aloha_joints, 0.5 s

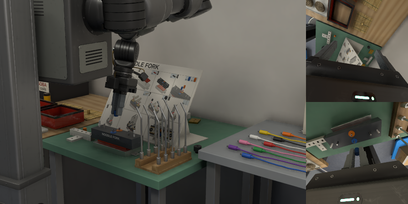R joints 94 5 -113 116 -60 6 32, 339 -36 139, -24 5 -97, -23 -97 0, 14. L joints 121 24 -126 76 -76 33 47, 610 292 360, 0 0 -100, 100 0 0, 110. Torso joints 829. Base. Camera -895 -918 549, 83 50 -24, 51 -86 0
[2.116, 0.413, -2.191, 1.324, -1.328, 0.567, 0.823, 1.00, 1.642, 0.087, -1.979, 2.025, -1.046, 0.105, 0.567, 0.13, 0.829, 0.000, 0.000, 0.000]

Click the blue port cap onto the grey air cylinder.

[2.117, 0.414, -2.190, 1.326, -1.328, 0.567, 0.823, 1.00, 1.564, 0.034, -2.025, 1.955, -1.034, 0.042, 0.482, 0.06, 0.829, 0.000, 0.000, 0.000]
